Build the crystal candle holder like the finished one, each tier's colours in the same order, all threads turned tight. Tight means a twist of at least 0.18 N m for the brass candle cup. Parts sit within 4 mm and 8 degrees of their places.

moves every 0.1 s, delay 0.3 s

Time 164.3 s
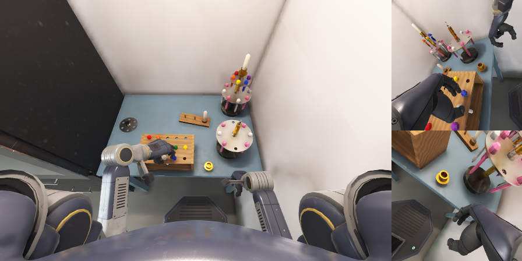C559 R548684280500591458500542591041t515519624i524575626m507574625r490540566l478539560e556619201 L465656308500600500425500434030t515475624i524431625m506431625r490460566l478461559e447631221 E500559

hold
hold
hold
hold
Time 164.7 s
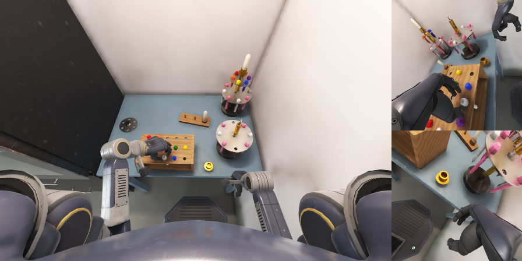C559 R548684280500591458500542591041t515519624i524575626m507574625r490540566l478539560e556619201 L462660312501600500424500435030t515475624i524431625m506431625r490460566l478461559e448632225 E500559

hold
hold
hold
L501500500
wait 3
L499507499500497500500
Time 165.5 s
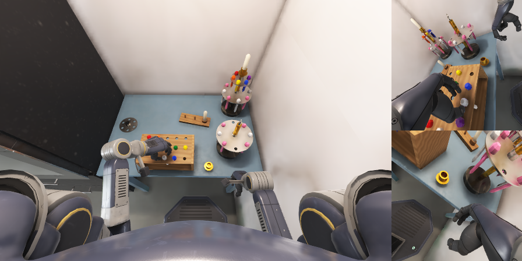C559 R548684280500591458500542591041t515519624i524575626m507574625r490540566l478539560e556619201 L462660312500600500424500435030t515475624i524431625m506431625r490460566l478461559e447632226 E500559

L499514499500494500500
L500515499500495500500
L500512499
hold
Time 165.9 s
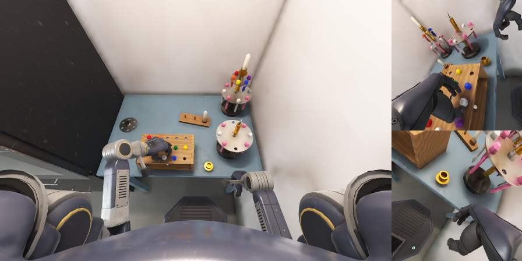C559 R548684280500591458500542591041t515519624i524575626m507574625r490540566l478539560e556619201 L462662312500600500426500432030t515475624i524431625m506431625r490460566l478461559e447632225 E500559

L500502500
hold
hold
L500499499t500496500i500504500m500504500
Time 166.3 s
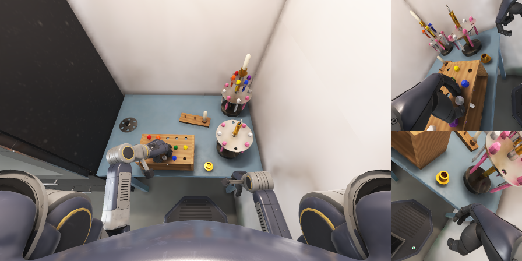C559 R548684280500591458500542591041t515519624i524575626m507574625r490540566l478539560e556619201 L462666312500600500428500430030t515475624i524431625m506431625r490460566l478461559e447631222 E500559

Lt500495500i499505500m500505500
Lt500495500i499505500m500505500
Lt500496500i500505500m500505500
Lt500496500i500505500m500505500
Lt500496500i500505500m500505500
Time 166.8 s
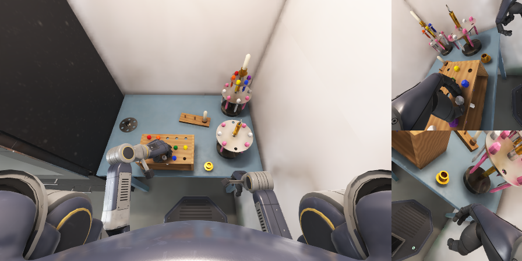C559 R548684280500591458500542591041t515519624i524575626m507574625r490540566l478539560e556619201 L462667312500600500428500430024t515472624i524434625m506434625r490460566l478461559e447631222 E500559

Lt500501500i500506500m500500499
Lt500496499i500502499m500502499
Lt501490497i499502498m500504498r500499498l501500498
Lr500500497
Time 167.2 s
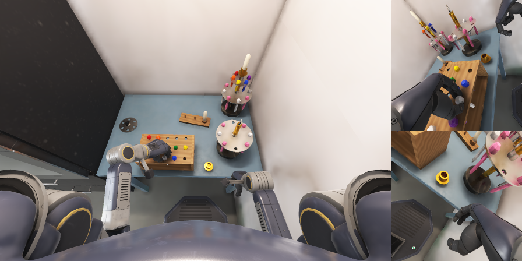C559 R548684280500591458500542591041t515519624i524575626m507574625r490540566l478539560e556619201 L462666312500600500428500430016t515470625i524439626m506439626r490460566l478461559e447631222 E500559

Li499503499r500500497l501499497
L500496499i499504499r500500497
L501493499m500504498r500500497l501500498
L501492500i499505499m500505498r500500497l500500498
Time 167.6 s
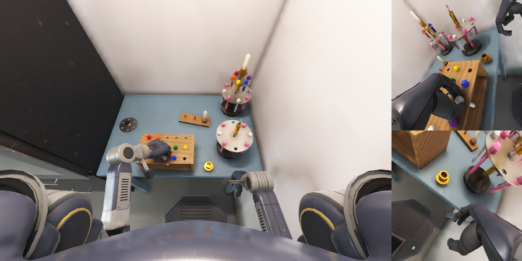C559 R548684280500591458500542591041t515519624i524575626m507574625r490540566l478539560e556619201 L462667312500600500428500430014t515468624i524440625m506439625r490460564l479461558e447631222 E500559

L501493500t500491498r500500497l500500498
L500493500l500500498
L500493500r500499497l500499498
L500494499t501490497l500499498
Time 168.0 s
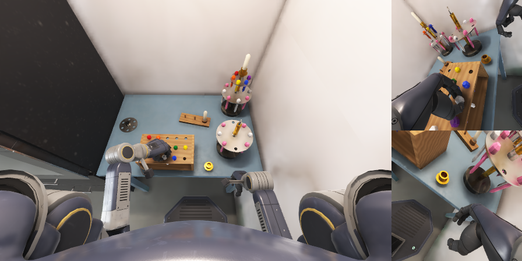C559 R548684280500591458500542591041t515519624i524575626m507574625r490540566l478539560e556619201 L462664312500600500428500430014t515468624i523440625m506439625r490460561l479460555e447631222 E500559

L500495499
L500494499r499499499l500499499
L500492500l500499499
L500489499t501490497r499499499
